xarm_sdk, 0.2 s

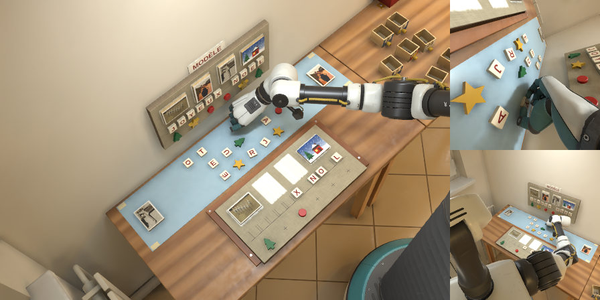R 527 -582 0, 22 -38 -90, 87 50 0, 10, tips 17 31 107, 17 67 108, 6 43 74, -10 40 66, -21 39 60. Base. Camera 623 213 1298, -2 -48 -88, -98 19 -8
arm.set_servo_cartesian([526.7, -581.6, -0.2, -180.0, 25.8, 119.7])
arm.set_gripper_position(87)
arm.move_thumb(17.1, 30.6, 106.6)
arm.move_index(17.4, 67.4, 107.6)
arm.move_middle(6.4, 43.5, 74.4)
arm.move_ring(-9.7, 40.2, 66.1)
arm.move_little(-21.3, 39.1, 59.8)
base.move(0.0, 0.0, 0.0)

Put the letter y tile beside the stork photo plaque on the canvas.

arm.set_servo_cartesian([526.4, -581.8, 3.7, -180.0, 25.8, 119.7])
arm.set_gripper_position(71)
arm.move_thumb(17.6, 31.9, 105.1)
arm.move_index(17.9, 63.4, 106.1)
arm.move_middle(6.4, 43.5, 72.4)
arm.move_ring(-9.7, 40.2, 64.1)
arm.move_little(-21.3, 39.1, 57.8)
base.move(-0.2, 0.0, 0.0)
